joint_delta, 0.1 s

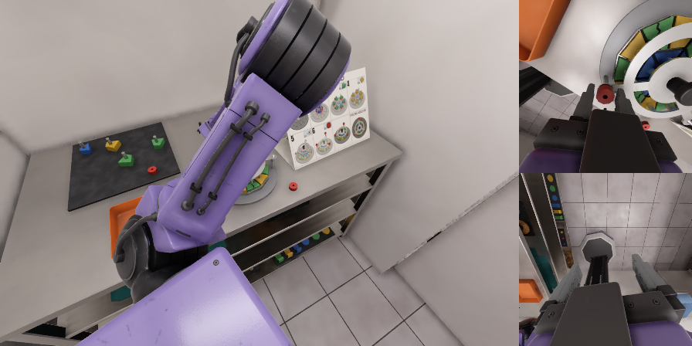R joints 151 45 66 107 -3 -123 99, 388 -170 385, 0 0 -100, 0 -100 0, 94. L joints 140 -9 -52 133 72 -49 29, 284 463 94, 0 0 -100, 95 32 0, 40. Torso joints 734. Base. Head 52 48. Camera 99 62 629, 41 53 -74, 79 -62 0

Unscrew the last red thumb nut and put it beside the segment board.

R501499500499501499500500 L537530517499436539155500 B500500500
